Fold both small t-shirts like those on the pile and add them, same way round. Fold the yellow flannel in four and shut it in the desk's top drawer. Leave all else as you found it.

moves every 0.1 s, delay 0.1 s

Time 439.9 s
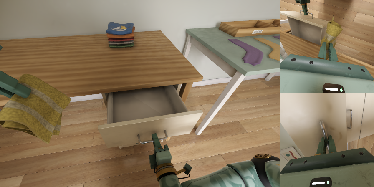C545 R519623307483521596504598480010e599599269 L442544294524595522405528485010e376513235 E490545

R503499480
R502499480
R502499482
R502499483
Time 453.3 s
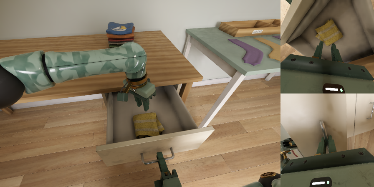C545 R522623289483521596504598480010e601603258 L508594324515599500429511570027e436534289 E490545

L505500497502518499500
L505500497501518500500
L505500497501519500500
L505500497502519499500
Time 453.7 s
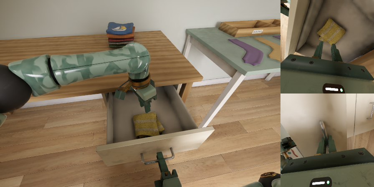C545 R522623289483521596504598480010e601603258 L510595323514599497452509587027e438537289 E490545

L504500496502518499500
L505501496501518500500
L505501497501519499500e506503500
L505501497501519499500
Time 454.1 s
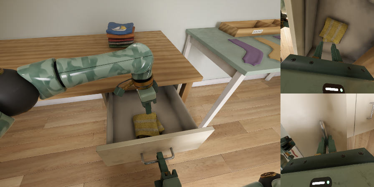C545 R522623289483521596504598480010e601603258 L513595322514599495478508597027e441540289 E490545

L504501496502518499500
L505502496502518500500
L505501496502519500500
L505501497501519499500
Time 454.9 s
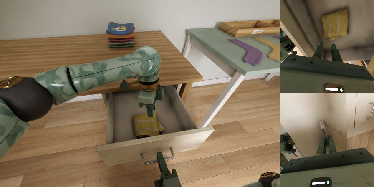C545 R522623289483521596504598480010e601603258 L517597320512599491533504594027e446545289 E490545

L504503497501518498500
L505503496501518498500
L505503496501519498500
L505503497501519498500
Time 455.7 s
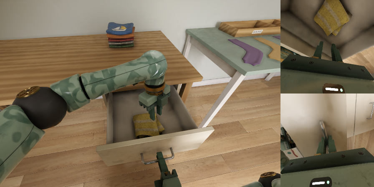C545 R522623289483521596504598480010e601603258 L521600317511598487578499563027e451551288 E490545

L504506497501518499500
L504507497501518498500
L503508496501519498500
L504509496501518498500
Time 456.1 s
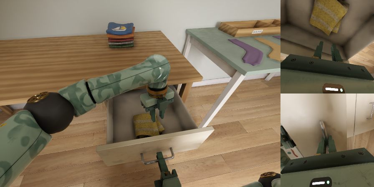C545 R522623289483521596504598480010e601603258 L523603316509598485592497538027e454554288 E490545

L503512497500511500500
L503517497500505501500
L503524497500503502500
L502529497500502502500
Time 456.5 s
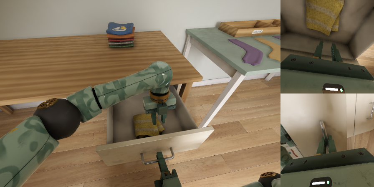C545 R522623289483521596504598480010e601603258 L524609315507598483598497521027e458558286 E490545

L501532497500501502500
L502532497500501502500
L501521498
hold
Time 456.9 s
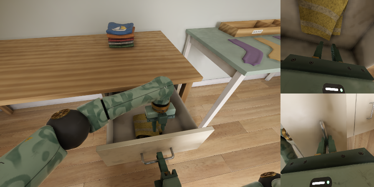C545 R522623289483521596504598479010e601603258 L525623314503598482598500518027e462565283 E490545

hold
L500499499
L499499498
L496500493496500499500
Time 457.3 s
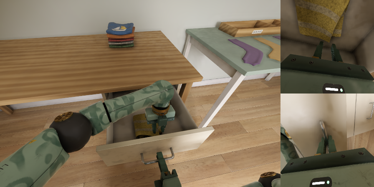C545 R522623289483521596504598479010e601603258 L525625313503598483598500518027e463566283 E490545

L493501487492500498500
L492503486490500498500
L493504488490500498500
L496506492493500499500
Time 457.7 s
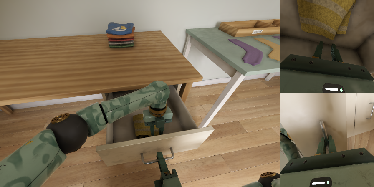C545 R522623289483521596504598479010e601603258 L523625309505596474598500518027e460568283 E490545

L497509495496500500500
L498512497498500500500
L499513498
L500510499
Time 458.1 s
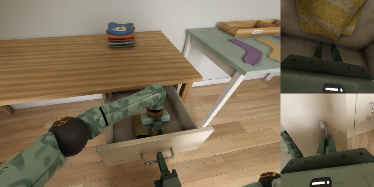C545 R522623289483521596504598479010e601603258 L521629307506594466598500518027e460570281 E490545

L500505499
L500502501
L500501503
L501500504
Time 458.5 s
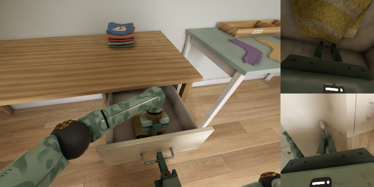C545 R522623289483521596504598479010e601603258 L521633307506594466598500518027e461572281 E490545

L501499506
L501499508
L501499509
L502499511
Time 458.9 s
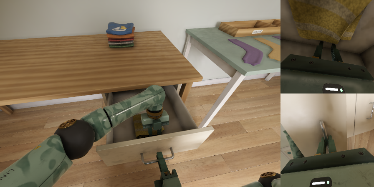C545 R522623289483521596504598479010e601603258 L522633310506594466598500518027e464570280 E490545

L502499511501500500497
L501499507501500500508
hold
hold
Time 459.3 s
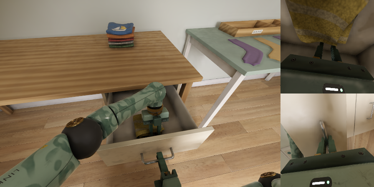C545 R522623289483521596504598480010e601603258 L522633313506594466598500518025e470568280 E490545

hold
hold
hold
L501497496
L501493492
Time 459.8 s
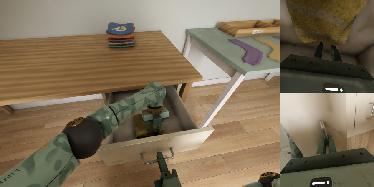C545 R522623289483521596504598480010e601603258 L522633313506594466598500518025e470568280 E490545

L500489493502500500500
L499485497504500501500
L499479500505500501500
L500476501505500501500e487488508
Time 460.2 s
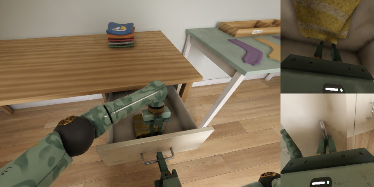C545 R522623289483521596504598480010e601603258 L523627312505595470598500518025e464568281 E490545

L499484501503500501500
L499494500
hold
hold
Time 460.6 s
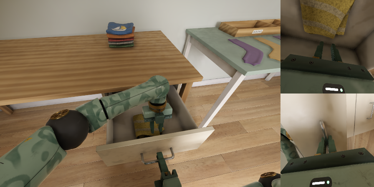C545 R522623289483521596504598480010e601603258 L522622312504597474598500518025e461565284 E490545

hold
hold
L487500502503500500491
L474500504506500501500
L470501505507500501500
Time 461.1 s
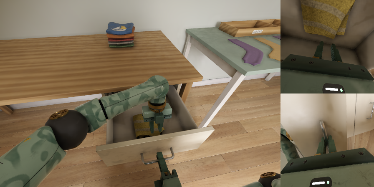C545 R522623289483521596504598480010e600603258 L520622313504597476598500518024e458565284 E490545

L475501504507500501493
L479503503505500501500
L482504503
L485506503
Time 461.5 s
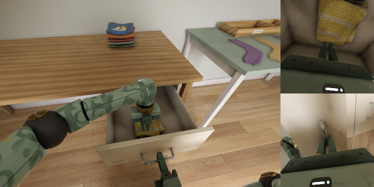C545 R522623289483521596504598479010e601603258 L509623315503599486598500518009e446567284 E490545

L489508503501500500500
L494509502
L498509501500500500503
L499509500500500500503
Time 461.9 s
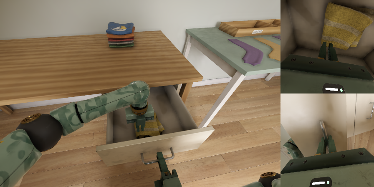C545 R522623289482521596504598479010e601603258 L505626316503599487598500518009e442569283 E490545

L500508500500500500497
L501505500
L502502500
L503500501
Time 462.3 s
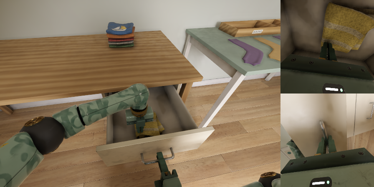C545 R522623289483521596504598479010e601603258 L504630316503599486598500518004e443571282 E490545

L504500502
L505500502
L506500502
L507499503
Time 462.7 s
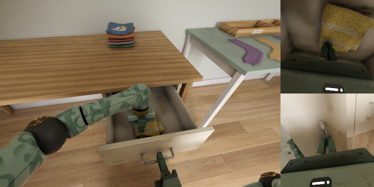C545 R522623289483521596504598479010e601603258 L506630317503599486598500518004e445571283 E490545

L507499503
L505499502
hold
hold
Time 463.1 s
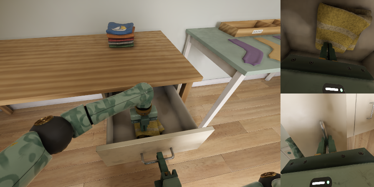C545 R522623289483521596504598480010e601603258 L509630318503599486598500518004e449570283 E490545

hold
L500495499
L502490498
L503487498
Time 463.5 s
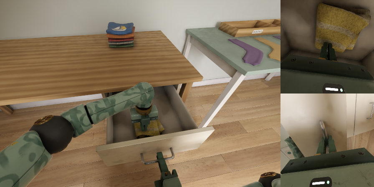C545 R522623289483521596504598480010e601603258 L509629318503599486598500518004e449570283 E490545

L505486496
L507486493498501500500
L509485491496500500500
L511483489495500499500
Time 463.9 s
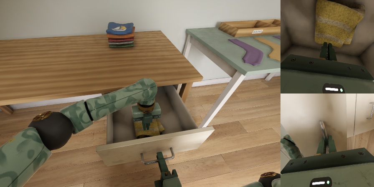C545 R522623289483521596504598480010e601603258 L512623316503599484598500518004e449567284 E490545

L512484487496500499500
L508490490
L503496496499500500500
hold
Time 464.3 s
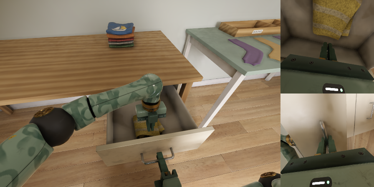C545 R522623289483521596504598480010e601603258 L516618312504598480598500518004e451564285 E490545

hold
L502509506504500500500
L504519512507500501500
L505523513509500502500
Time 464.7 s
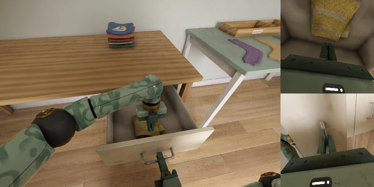C545 R522623289483521596504598480010e601603258 L516621314503598483598500518004e452565285 E490545

L504520510509500501500
L502516507506500501500
L500514503503500500500
L500512502502500500500
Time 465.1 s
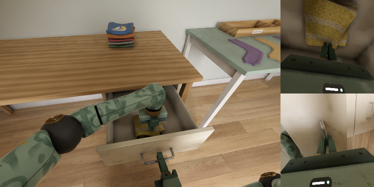C545 R522623289483521596504598480010e601603258 L518629318501600492598500518004e456569283 E490545

L499511501
L501509500
L500506501
L500503500
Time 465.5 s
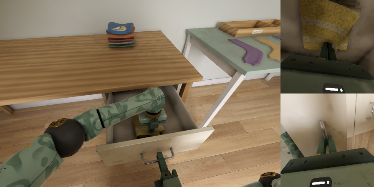C545 R522623289483521596504598480010e601603258 L518633319501600493598500518004e457571282 E490545

hold
hold
L501500502
L503500503
L505500504
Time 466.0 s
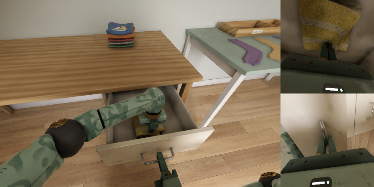C545 R522623289483521596504598480010e601603259 L518634319501600493598500518004e458571281 E490545

L505500504
L504499504
L504499504
L505499504
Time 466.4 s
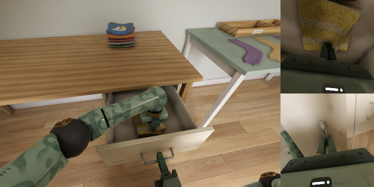C545 R522623289483521596504598480010e601603258 L520634321501600493598500518004e461570281 E490545

L504499504
hold
L501500501
hold
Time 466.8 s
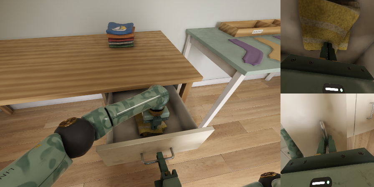C545 R522623289483521596504598480010e601603258 L521634322501600493598500518004e464569281 E490545

hold
L495500498
L490500497
L487500497
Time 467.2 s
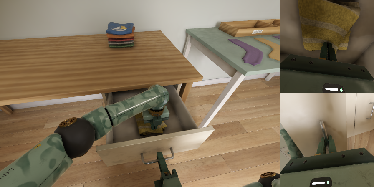C545 R522623289483521596504598480010e601603258 L521634322501600493598500518004e463570281 E490545

L488500497
L488500497
L488500497
L491497498
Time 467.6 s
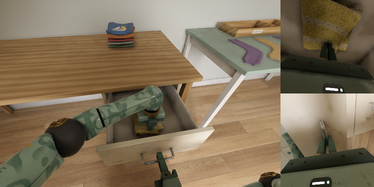C545 R522623289483521596504598480010e601603258 L516634321501600493598500518004e457571282 E490545

L494494499
L497490499
L500488499
hold
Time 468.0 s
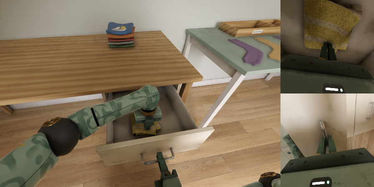C545 R522623289483521596504598480010e601603258 L513632321501600493598500518004e453571282 E490545

L500497499
hold
hold
L506499502501500500524
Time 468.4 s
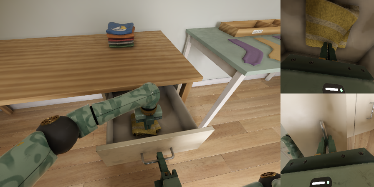C545 R522623289483521596504598480010e601603258 L513630321501600493598500518004e453570283 E490545

L512499505502500499500
L514499506503500499500
L512499505
L508499503502500500500
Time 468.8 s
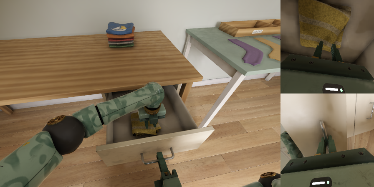C545 R522623289483521596504598480010e601603258 L518630323502600496598499518028e457569282 E490545

hold
hold
hold
hold
L501502500
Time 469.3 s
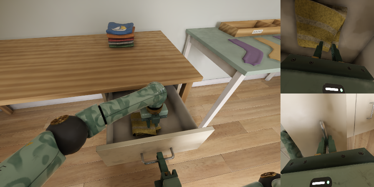C545 R522623289483521596504598480010e601603258 L519630323502600497598499518028e459569282 E490545

L503505501
L503507501
L501507500
L500506500
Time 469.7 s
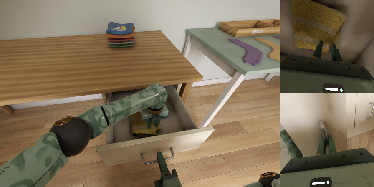C545 R522623289483521596504598480010e601603258 L520632324502600497598499518028e461569282 E490545

L500506500
L500504499
hold
hold
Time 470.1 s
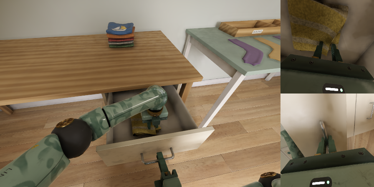C545 R522623289483521596504598480010e601603258 L520634324502600497598499518028e462570281 E490545

hold
L500500500500500499497
L500500500500500499508
L499500499500500500508
L499500499500500500508
hold
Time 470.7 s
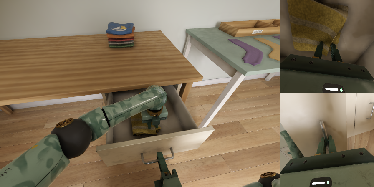C545 R522623289483521596504598480010e601603258 L520634324502600497598498518025e462570281 E490545

L500500500500500500497
hold
L500500499500500500497
hold
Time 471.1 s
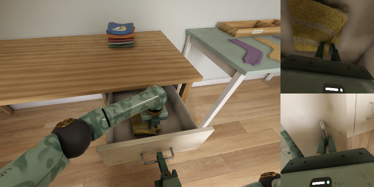C545 R522623289483521596504598480010e601603258 L520634324502600497598499518021e462570281 E490545

L500500499500500500497
hold
L500500500500500499497
hold
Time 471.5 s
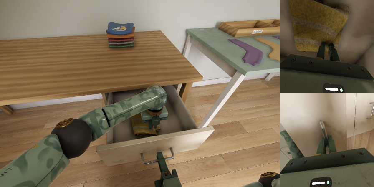C545 R522623289483521596504598480010e601603258 L520634324502600497598499518016e462570281 E490545

L500500499500500500497
hold
L500500500500500500497
L500500500
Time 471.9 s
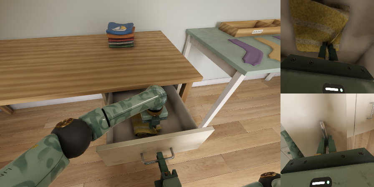C545 R522623289483521596504598480010e601603258 L520634324502600497598499518010e462570281 E490545

hold
hold
hold
L501496500500500500497
L502493501
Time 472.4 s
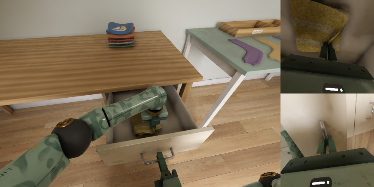C545 R522623289483521596504598480010e601603258 L520634324502600496598499518003e462570281 E490545

L502494502501500500500
L502496502502500499500
L503498503502500499500
L504499504503500500506
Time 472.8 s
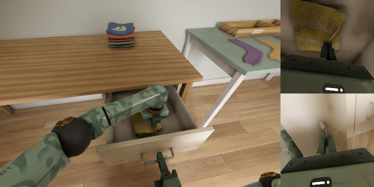C545 R522623289483521596504598480010e601603258 L521632325503600498598498518003e462569281 E490545

L504500505503500500500
L504500506503500500500
L504500507503500499500
L504499507503500500500
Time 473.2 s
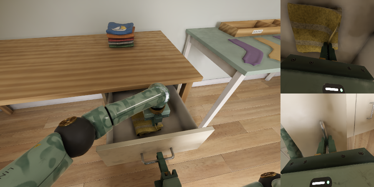C545 R522623289483521596504598480010e601603258 L523632327502600502598497518003e464569281 E490545

L503499504
L501499502501500500500
hold
hold
